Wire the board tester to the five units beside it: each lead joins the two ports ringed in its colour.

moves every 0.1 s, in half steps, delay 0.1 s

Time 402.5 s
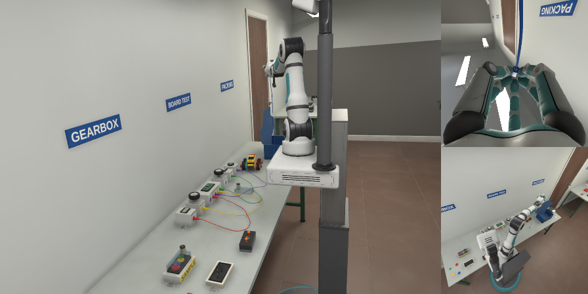C516 R577528780499500600441419499012t500483646i517499645m508511644r493510644l489496643e578497620

R471572465484496500500
R466568458486494499500
R460564455486494499500
R459560453487492500500
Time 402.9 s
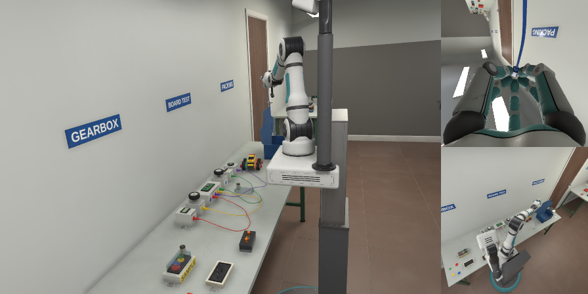C516 R570545772495511599440420506012t500483646i517499645m508511644r493510644l489496643e577496616

R458560452487492500500
R459560451486492499500l501501500
R458560452487492497500l500500501
R459560453489492499500l501501500
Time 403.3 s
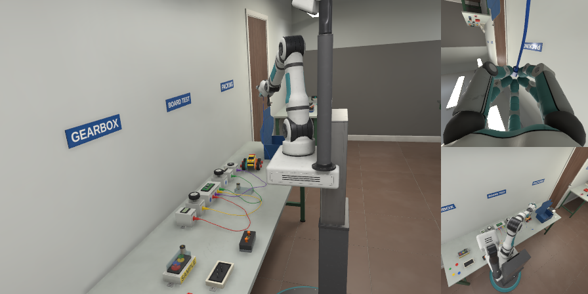C516 R560559761489521597439421510012t500483646i517499645m508511644r493510644l489496644e577496612

R459560453487490500500l500501500
R459560453486490499500
R459560453487490497500
R459560453487490497500
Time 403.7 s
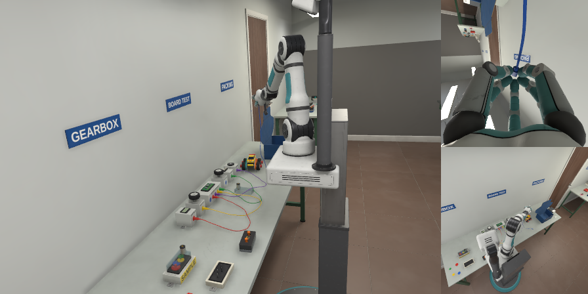C516 R551573751483530594438423514012t500483646i517499645m508511644r493510644l489496644e576495610

R459560453486490496500
R459560453486490496500
R459562453487490497500
R459560453487488497500
